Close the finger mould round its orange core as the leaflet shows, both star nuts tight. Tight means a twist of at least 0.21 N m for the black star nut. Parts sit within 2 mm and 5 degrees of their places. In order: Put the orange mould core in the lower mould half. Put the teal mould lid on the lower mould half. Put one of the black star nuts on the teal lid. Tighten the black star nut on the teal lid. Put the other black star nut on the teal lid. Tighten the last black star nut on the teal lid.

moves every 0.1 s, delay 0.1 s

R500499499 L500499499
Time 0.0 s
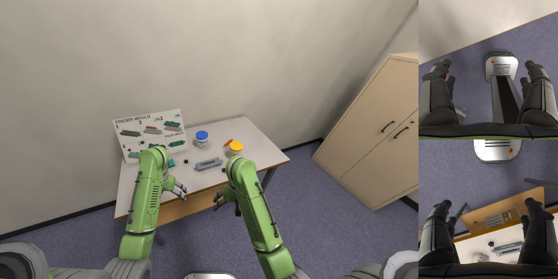C542 R526659312500600500400500501126t518426647i518574647m482574647r482426647e549624244 L455659323500600500600500499126t518574647i518426647m482426647r482574647e453621250

B504500504
R500500499 B513498516
B525497531
B537496545
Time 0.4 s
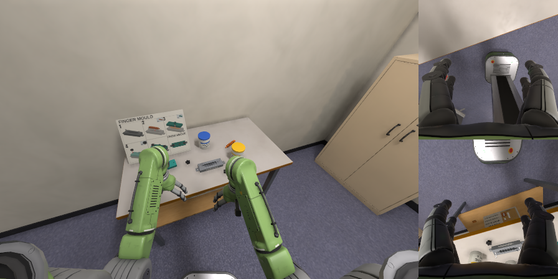C542 R526658313500600500400500501126t518426647i518574647m482574647r482426647e549624245 L455658324500600501600500499126t518574647i518426647m482426647r482574647e453621252

B546496555
B551496561
B552496563
B549496560
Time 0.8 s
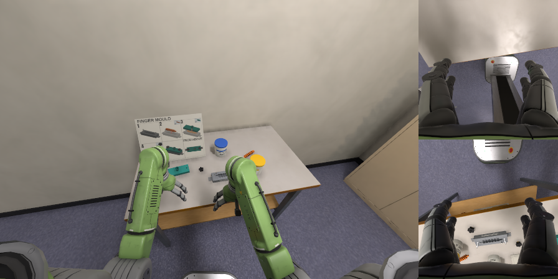C542 R525659312500600500400500501126t518426647i518574647m482574647r482426647e548624240 L454658323500600500600500499126t518574647i518426647m482426647r482574647e452621248

B543497553
B534497542
B523498528
B510499513
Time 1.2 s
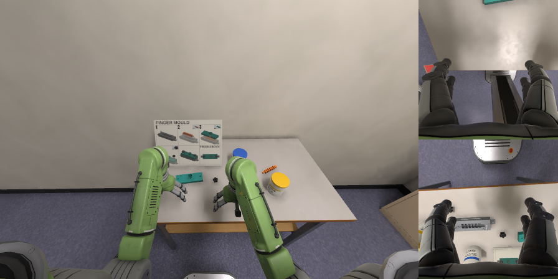C542 R526659311500600499400500501126t518426647i518574647m482574647r482426647e549623240 L455659322500600500600500499126t518574647i518426647m482426647r482574647e453621247

hold
hold
hold
hold
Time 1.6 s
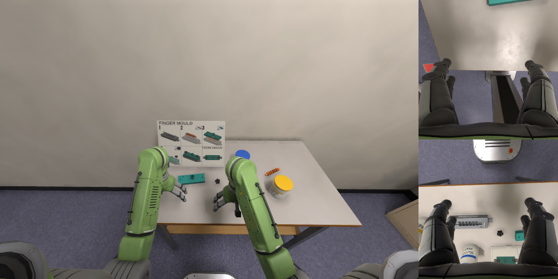C542 R526658312500600500400500501126t518426647i518574647m482574647r482426647e549624245 L455658323500600500600500499126t518574647i518426647m482426647r482574647e453621250

hold
hold
hold
hold
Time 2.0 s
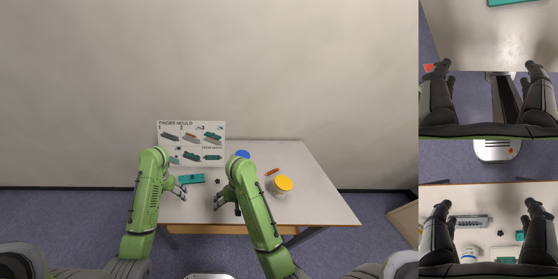C542 R526659312500600500400500501126t518426647i518574647m482574647r482426647e549624244 L455659323500600500600500499126t518574647i518426647m482426647r482574647e453621250

hold
R505498503500501500500t500505500i500495500m500495500r500505500
R512498509500503500500t500510500i500490500m500490500r500510500
R522497518500508500500t500512500i500489500m500489500r500511500
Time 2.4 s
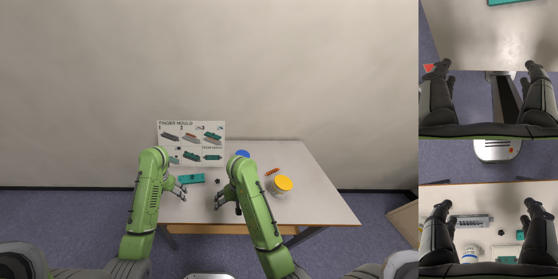C542 R527658314500600500400500502126t518429647i518571647m482571647r482429647e549623245 L455658323500600500600500499126t518574647i518426647m482426647r482574647e453621251

R531494525500512500500t500510500i500489500m500489500r500511500
R539492532500516500500t500507500i500489500m500489500r500511500
R546492536501518499500t500505500i500489500m500489500r500511500
R549493538501519499500t500505500i500489500m500489500r500511500
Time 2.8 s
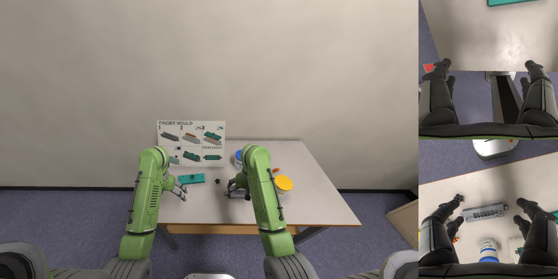C542 R541656326499600499402500522099t518442647i518557647m482557647r482443647e549621253 L455658323500600500600500499126t518574647i518426647m482426647r482574647e453621250

R549493538501519499500t500506500i500489500m500489500r500511500
R548494539501519499500t500507500i500489500m500489500r500511500e514493538
R548496539501520499500t500508500i500489500m500489500r500511500e517490539
R549497539502520499500t500509500i500489500m500489500r500511500e519486538
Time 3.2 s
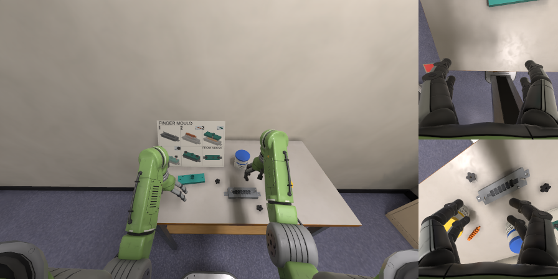C542 R562654343500600498412500548079t518449647i518544647m482544647r482456647e554618269 L455658323500600500600500499126t518574647i518426647m482426647r482574647e453621250

R549498539502519499500t500509500i500489500m500489500r500511500e521485537
R548500539502519499500t500509500i500495500m500495500r500505500e523486537
R548503538502520499500t500509500i500495500m500495500r500505500e525492539 Le500499501
R545512536502520499500i500499500m500499500r500501500e525498536
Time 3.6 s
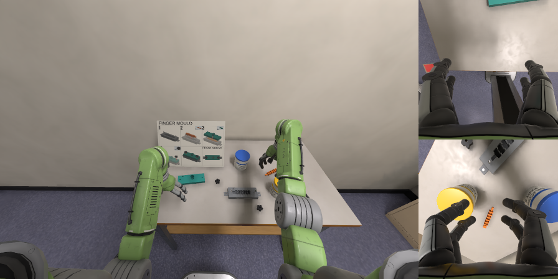C542 R583654360499600498430501571057t518460647i518534647m482534647r482467647e563611286 L455658323500600500600500499126t518574647i518426647m482426647r482574647e453621250

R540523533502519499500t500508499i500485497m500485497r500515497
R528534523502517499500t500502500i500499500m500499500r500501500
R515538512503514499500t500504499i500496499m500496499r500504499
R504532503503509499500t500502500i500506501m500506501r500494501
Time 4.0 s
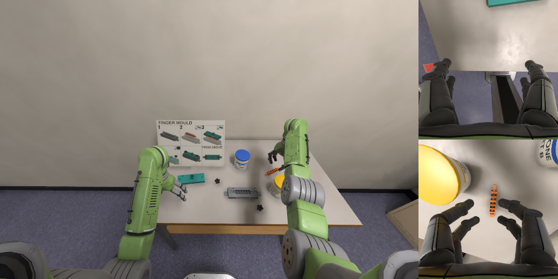C542 R597665371499600498451501587043t518467647i518526646m482526646r482474646e572609299 L455658322500600500600500499126t518574647i518426647m482426647r482574647e452621249

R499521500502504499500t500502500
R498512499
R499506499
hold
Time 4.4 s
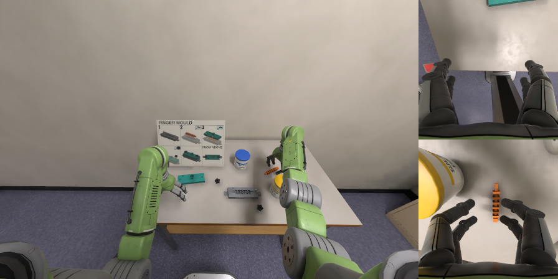C542 R598673373500600500456500590045t518469647i518531647m482531647r482469647e573614300 L455658323500600500600500499126t518574647i518426647m482426647r482574647e452621250

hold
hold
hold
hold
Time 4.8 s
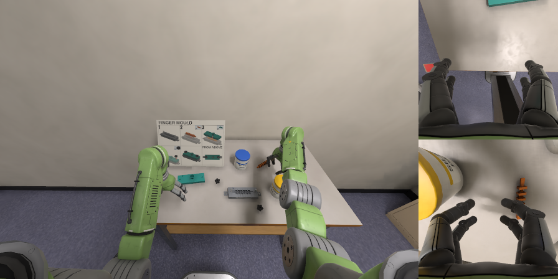C542 R598674372500600500456500590046t518469647i518531647m482531647r482469647e573615299 L455658322500600500600500499126t518574647i518426647m482426647r482574647e452621250

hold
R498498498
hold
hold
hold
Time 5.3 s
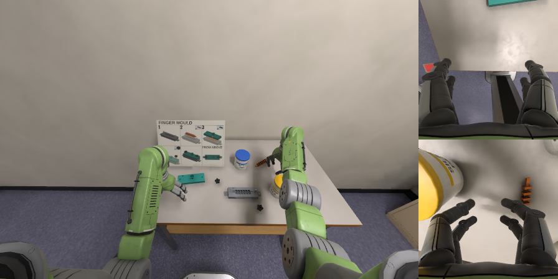C542 R598674372500600500456500590046t518469647i518531647m482531647r482469647e572615299 L455658323500600500600500499126t518574647i518426647m482426647r482574647e452621250

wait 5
B503502500
B512507500
B524513500
R497500502 B535519500
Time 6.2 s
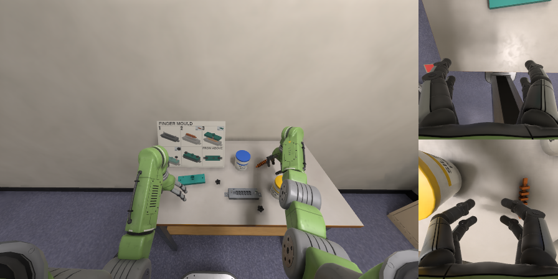C542 R597673374500600501456499590046t518469647i518531647m482531647r482469647e572615301 L454657324500600500600500499126t518574647i518426647m482426647r482574647e452621251

B539521500
B537520500
B529516500
R502497494501501500500 B516509500
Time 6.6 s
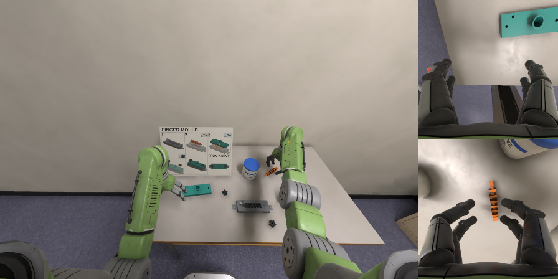C542 R598674371500600499456501590046t518469647i518531647m482531647r482469647e575615295 L455658322500600499600500499126t518574647i518426647m482426647r482574647e455621246

hold
hold
hold
hold
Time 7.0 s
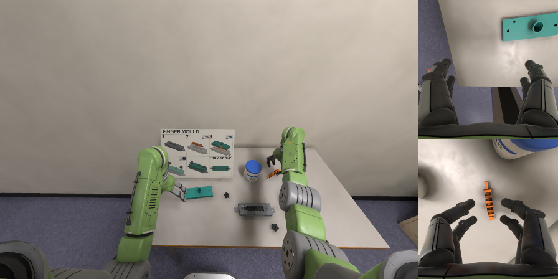C542 R598673372500600501457499590046t518469647i518531647m482531647r482469647e572616299 L455657322500600500600500499126t518574647i518426647m482426647r482574647e452621250

hold
hold
hold
hold
